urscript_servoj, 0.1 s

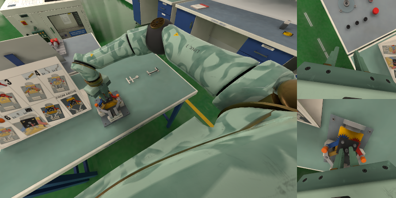R joints 98 4 -112 72 -105 84 11, 508 1 80, 0 -1 -100, 51 -86 1, 16. L joints 106 119 -89 126 -143 103 26, 279 597 231, 29 36 -89, 79 -61 1, 44. Torso joints 353. Base. Camera 121 -37 527, 47 -29 -83, -52 -85 0
servoj([1.7088, 0.0645, -1.9500, 1.2509, -1.8393, 1.4626, 0.1958]) # right
rq_move(219) # right
servoj([1.8417, 2.0763, -1.5482, 2.2010, -2.5045, 1.8058, 0.4538]) # left
rq_move(153) # left
set_torso([0.353])
set_base([0.000, 0.000, 0.0000])

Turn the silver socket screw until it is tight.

servoj([1.7258, 0.0564, -1.9791, 1.2527, -1.8070, 1.4348, -0.2901]) # right
